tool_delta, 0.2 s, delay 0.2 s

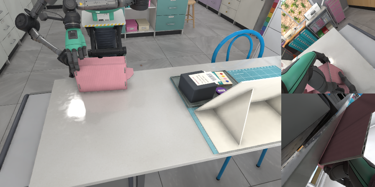R -269 463 657, 9 -12 -99, 100 -2 10, 3, tips 15 37 123, 23 55 125, 6 55 125, -10 43 56, -22 41 51. L -266 400 652, -1 100 1, -25 -1 97, 60, tips 15 -8 125, 24 -82 125, 6 -84 125, -10 -41 57, -21 -41 51. Base. Camera 1284, 1 65 76, 100 -2 0

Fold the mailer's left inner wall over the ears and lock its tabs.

R500498496502507500497t500514495i499493497m499490495r500501499l500500500 L500500500500500500485t502457490i498522496m499522495r499499499l500499499
